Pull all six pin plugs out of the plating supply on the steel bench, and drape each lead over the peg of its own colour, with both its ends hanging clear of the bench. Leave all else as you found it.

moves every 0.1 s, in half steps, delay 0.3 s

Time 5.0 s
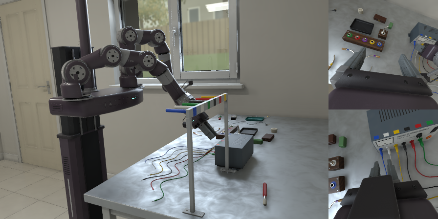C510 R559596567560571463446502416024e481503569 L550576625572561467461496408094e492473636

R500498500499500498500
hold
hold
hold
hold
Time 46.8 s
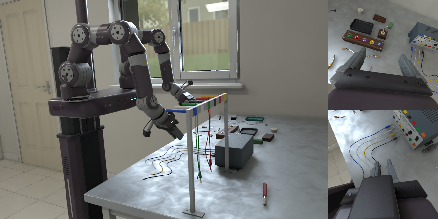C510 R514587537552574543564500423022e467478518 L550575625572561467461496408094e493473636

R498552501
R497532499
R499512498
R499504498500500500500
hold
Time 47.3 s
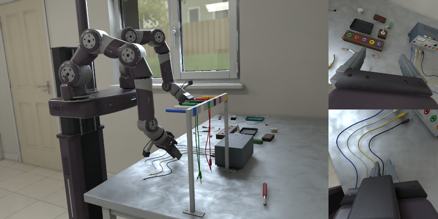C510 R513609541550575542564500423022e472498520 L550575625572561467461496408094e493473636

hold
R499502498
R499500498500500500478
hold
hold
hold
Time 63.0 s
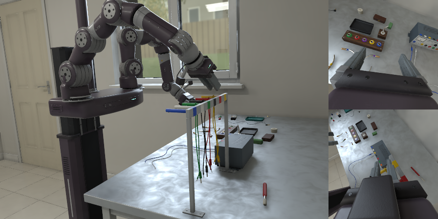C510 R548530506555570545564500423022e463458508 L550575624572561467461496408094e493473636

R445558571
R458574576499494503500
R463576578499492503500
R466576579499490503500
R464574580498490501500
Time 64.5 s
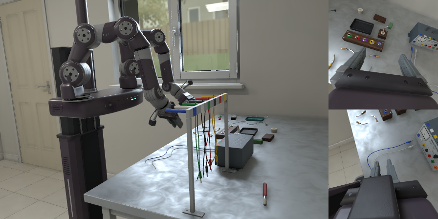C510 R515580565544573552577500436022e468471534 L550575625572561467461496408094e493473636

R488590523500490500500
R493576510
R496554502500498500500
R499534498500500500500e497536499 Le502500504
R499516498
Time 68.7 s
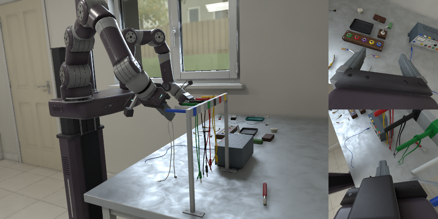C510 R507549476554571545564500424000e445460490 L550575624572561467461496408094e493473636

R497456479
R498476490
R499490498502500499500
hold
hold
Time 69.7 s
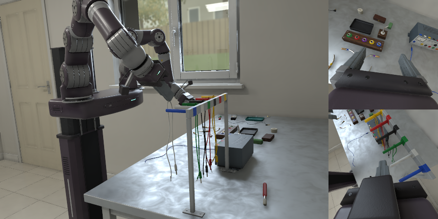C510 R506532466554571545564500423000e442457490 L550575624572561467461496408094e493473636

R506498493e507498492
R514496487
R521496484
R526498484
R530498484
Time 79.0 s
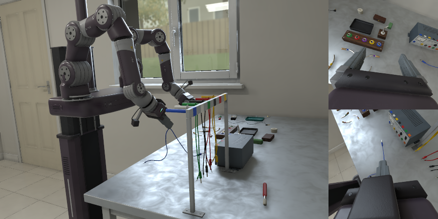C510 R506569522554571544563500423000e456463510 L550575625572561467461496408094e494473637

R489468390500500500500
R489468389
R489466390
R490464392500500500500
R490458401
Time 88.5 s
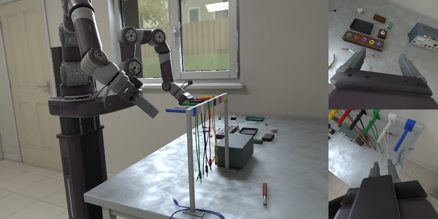C510 R494544458570570508512500401026e432451493 L550575624572561467461496408094e494472637

R496556506500536500500
R496556506500538500500
R495556504498538501500
R496556506498538501500
R501556502500538500500
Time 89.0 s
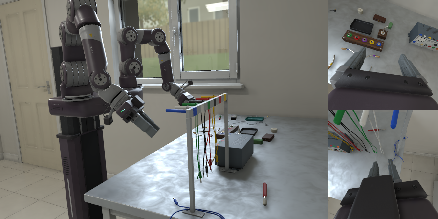C510 R493560459569570485478501402029e436457495 L550575624572561467461496408094e494472637

R505560496500538500503
R513562490498536501500
R519564485498538501500
R526566479497538499500
R531568472497538499500
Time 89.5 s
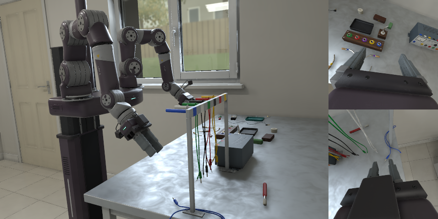C510 R493576460559571463446501416032e443468498 L550575625572561467461496408094e494472637

R537568470497536499500
R538564472497532499500
R529548478499526498500
R519530485499518498500
R509512491
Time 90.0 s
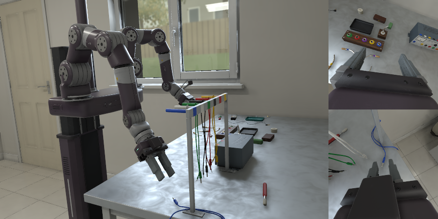C510 R501595453543571445421500438032e457487499 L550575624572561467461496408094e494472637

hold
R502498499
R500498500500502500500
hold
hold
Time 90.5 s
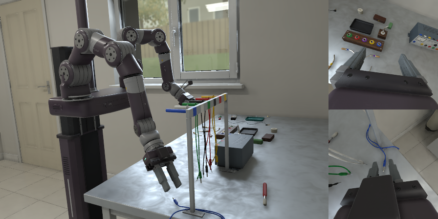C510 R504601450537571440415500447032e464495499 L550575625572561467461496408094e494472637

hold
hold
R499498498
hold
R499498498
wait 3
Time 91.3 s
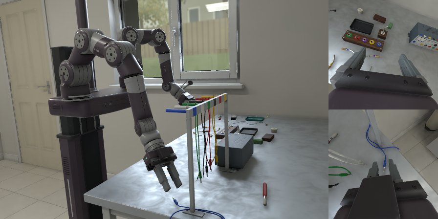C510 R505601450537571440415500448032e464495499 L550575624572561467461496408094e494472637

R500508496
R501520488
R502528486
R502528486
R502522490
R500516496
R499508498
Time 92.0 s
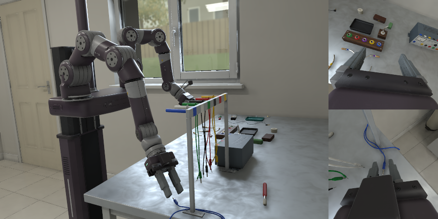C510 R506606448537571440415500448032e465500497 L550575624572561467461496408094e494472637

hold
R498500501
R498500501500500500468
hold
hold
hold
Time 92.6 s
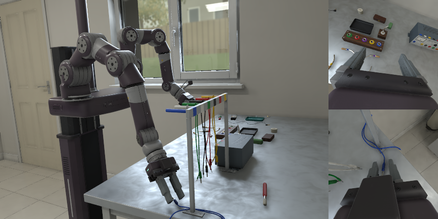C510 R506609446537571440415500448032e465504496 L550575624572561467461496408094e494472637

hold
hold
R485490507
R472482515500498500500
R461482525500492500500
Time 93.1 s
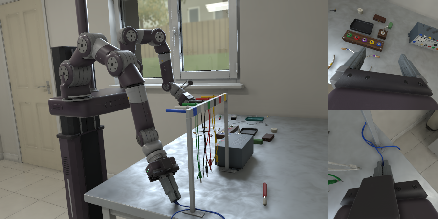C510 R506609446537571440415500448007e465504496 L550575624572561467461496408094e494472637

R455488532500484500500
R454494534500478500500
R453498537500476500500
R453500537503474501500e459492492
R451500538503474501500
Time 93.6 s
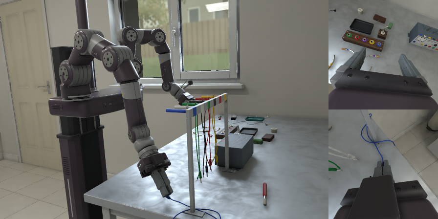C510 R499606451540571442418500443007e461499497 L550575625572561467461496408094e494472637

R451498538503474501500
R452498540500474500500
R458500543500472500500
R463500550503472501500
R471498557503472501500
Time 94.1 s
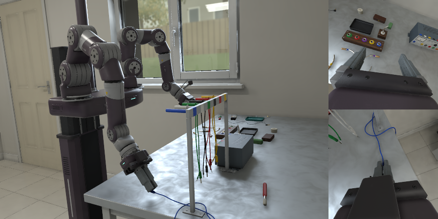C510 R487606461551572454434500425007e451496494 L550575624572561467461496408094e494473637

R478498567500470500500
R494498578500470500500
R505500588503472501500
R520500592503472501500
R532500593500474500500
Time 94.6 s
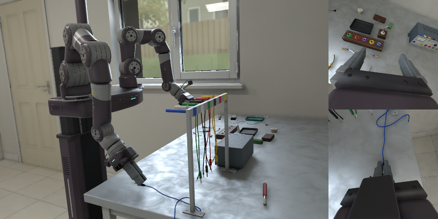C510 R478606476561573469455499411007e444495492 L550575624572561467461496408094e494473637

R540500592500476500500
R542498591500478500500
R542498591502478499500
R542498591502478499500
R542498591500478500500
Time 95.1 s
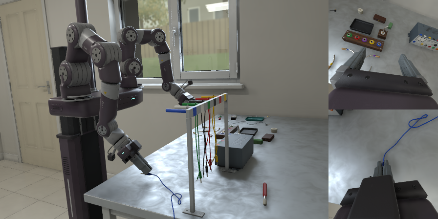C510 R484606499565574484477499403007e453495503 L550575624572561467461496408094e494472637

R542498591500478500500
R542500591502480499500
R542500591502480499500
R541500589500480500500
R538502584500480500500
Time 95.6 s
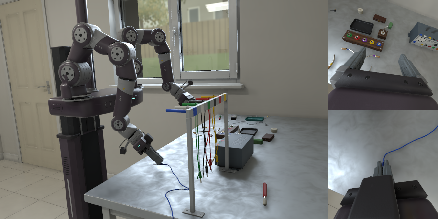C510 R496606524567574497496499400007e463495524 L550575625572561467461496408094e494472636

R533506573503484501500
R526510561503488501500
R522510547500492500500
R516510535500494500500
R509506520
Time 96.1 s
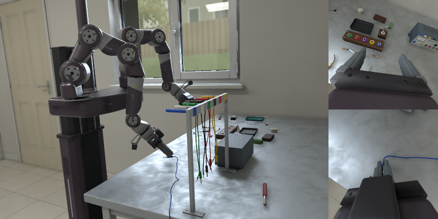C510 R506607546566575508512500401007e467495541 L550575625572561467461496408094e494472636

hold
R498498501
hold
hold
hold
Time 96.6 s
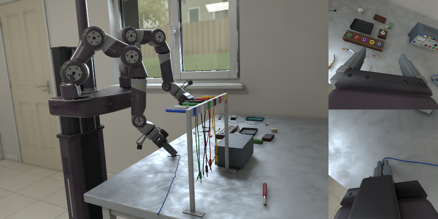C510 R510609554566575511517500401007e468498547 L550575625572561467461496408094e493472637

R497498499500500500515
hold
hold
hold
R499494498
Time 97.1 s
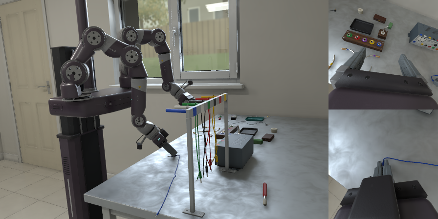C510 R510609554566575511517500401009e468497547 L550575625572561467461496408094e494472637

R499476498
R499460494499498498500
R498452477500486500500
R498456457500476500500
R499472441502468499500
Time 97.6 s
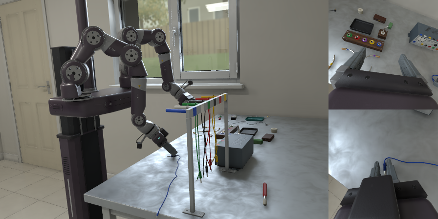C510 R510607554566575511517500401022e467495547 L550575625572561467461496408094e494472637

R498488433502464499500
R497494431500462500500
R497496431500462500500
R496494429500462500500
R494494430500460500500
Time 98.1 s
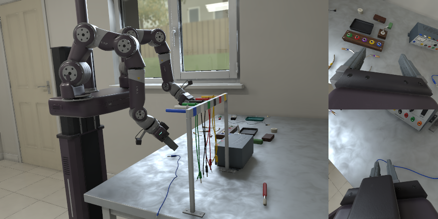C510 R510599543562574526538500408022e466487529 L550575625572561467461496408094e494472637

R494494430500460500500
R494496430500462500500
R494496430500462500500
R493496433500462500500
R492496435498464501500
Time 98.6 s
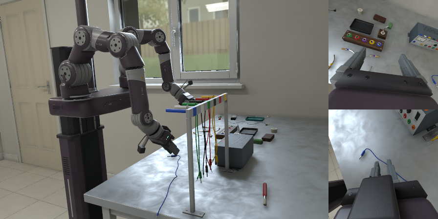C510 R509597524549574546568500427022e466488505 L550575625572561467461496408094e494472637

R492496440498466501500
R494496452498474501500
R497498469500482500500
R498498486
hold
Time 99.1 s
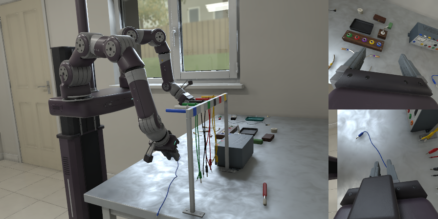C510 R507597505531575559589499454022e466492491 L550575624572561467461496408094e493472637

hold
hold
hold
hold
hold
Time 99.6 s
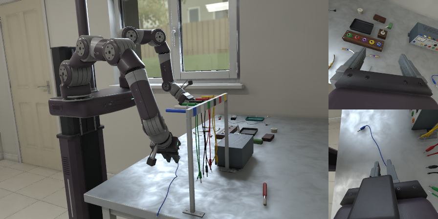C510 R507597501526575561592500461022e466494488 L550575624572561467461496408094e493472637

R499498503
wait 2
R500500500
R509514496500502500500
R516532491500506500500
R516550491500508500500
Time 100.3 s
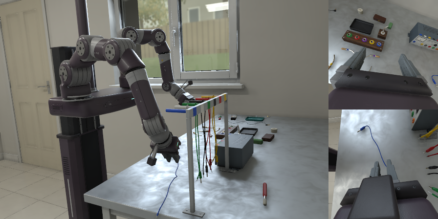C510 R507597501526575561592500461022e466494488 L550575624572561467461496408094e493472637

R512558492502506499500
R505548498
R499532498
R497516499497502499500
hold
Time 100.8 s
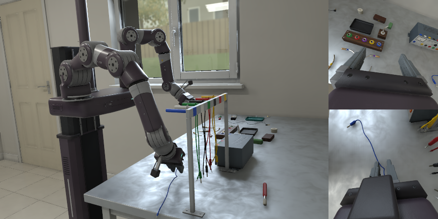C510 R511608500528574561590500457022e468504487 L550575624572561467461496408094e493472637

hold
hold
R498502501
R498500501500500500478
hold
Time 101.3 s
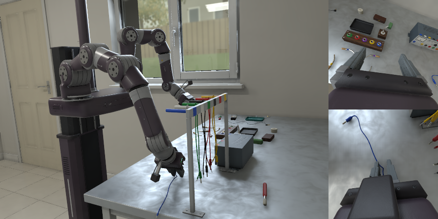C510 R511610499529574560590500456023e468508487 L550575625572561467461496408094e494472637

hold
hold
R497496503
R496480502
R497458499500502500500
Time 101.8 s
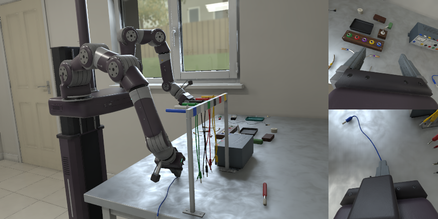C510 R511610499529574560590500456000e468508487 L550575624572561467461496408094e494472637

R496430495500508500500
R491408491502514499500
R485400476504518498500
R480402461504520498500
R476410443504518498500
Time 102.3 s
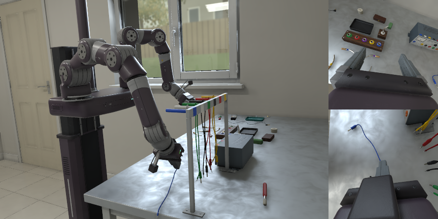C510 R510600499532574559588499453000e467499487 L550575624572561467461496408094e493472637

R473418431504518498500
R471422423504518498500
R469422424502518499500
R469422424502520499500
R470422426504520498500
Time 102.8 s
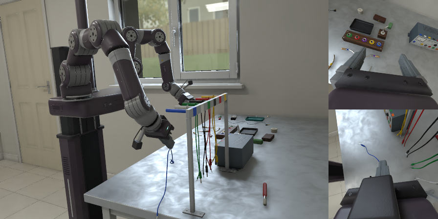C510 R505576485544572553578499438000e455479485 L550575624572561467461496408094e494472637

R476422429502516499500
R484420437502512499500
R494422448502508499500
R502422457502506499500
R509426467
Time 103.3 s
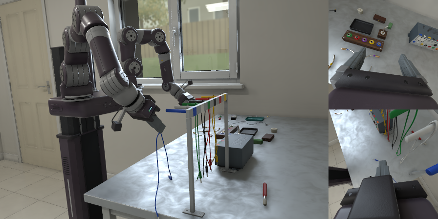C510 R498556466553571547567499426000e443468482 L550575624572561467461496408094e494472637

R513430474
R511440480500500500500
R509454485
R504474494
hold
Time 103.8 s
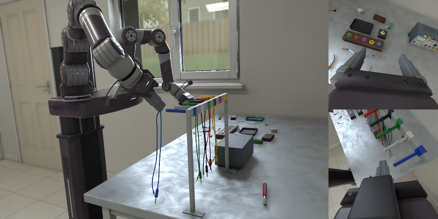C510 R499536456554571545564500423000e439462482 L550575624572561467461496408094e494472637

R498498501
hold
hold
hold
hold
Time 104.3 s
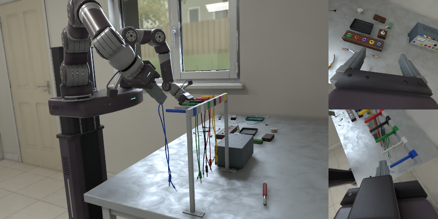C510 R500532454554571545564500423000e439461483 L550575624572561467461496408094e494472637

hold
hold
hold
hold
hold
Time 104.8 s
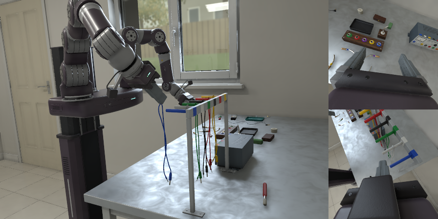C510 R500532454554571545564500423000e439461483 L550575624572561467461496408094e494472637

hold
R505502496
R510506489
R512508488
R513504490
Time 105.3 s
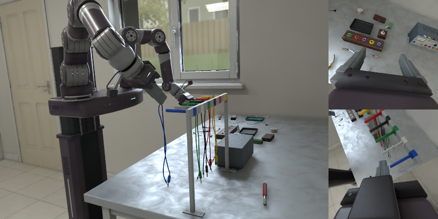C510 R500532454554571545564500423000e439461483 L550575624572561467461496408094e494472637

R514500492
R514498492
R514498492
R515498493
R515498493
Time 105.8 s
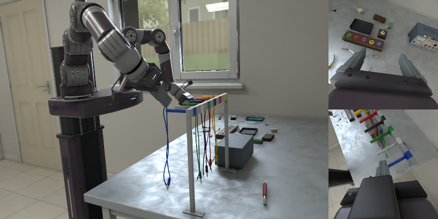C510 R504534451554571546564500423000e442465480 L550575624572561467461496408094e494472637

R516500491
R522500486
R529500482
R532504483
R530506484
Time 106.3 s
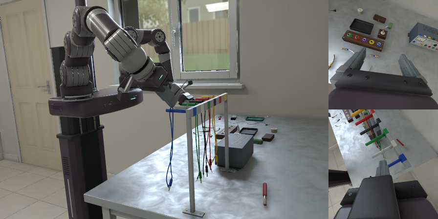C510 R509534448554571546564500423000e444469478 L550575624572561467461496408094e493472637

R518504492
hold
hold
hold
hold
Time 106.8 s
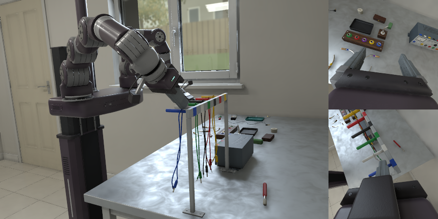C510 R516535444554571546564500423000e449478475 L550575624572561467461496408094e493472637

hold
hold
hold
R498498501500500500522
hold
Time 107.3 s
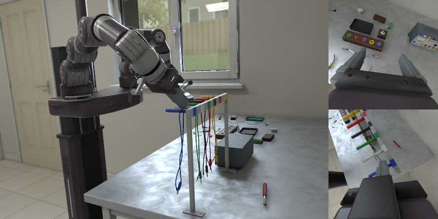C510 R516535445554571545564500423000e449478475 L550575624572561467461496408094e493472637

hold
hold
hold
R496492502
R498484501
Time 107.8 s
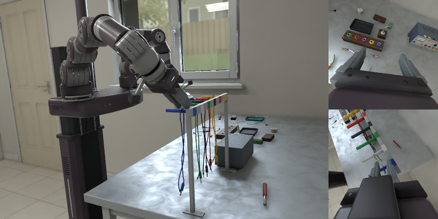C510 R516535444554571545564500423022e449478475 L550575624572561467461496408094e493472637

R498478501
R499478503
R499484503
R498492501
hold
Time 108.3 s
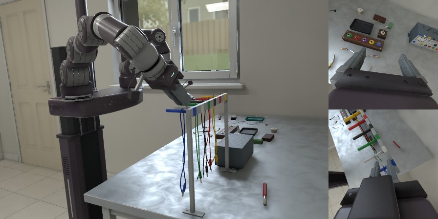C510 R515532444554571545564500423022e449477475 L550575624572561467461496408094e493472637

hold
hold
hold
hold
hold
